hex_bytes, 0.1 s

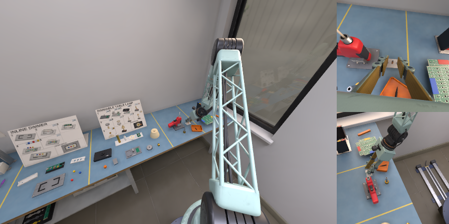R 227 809 946, -24 82 53, 91 1 41, 37. Camera 866, 0 59 81, 100 0 0

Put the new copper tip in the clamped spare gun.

7DB802836800800800D9A
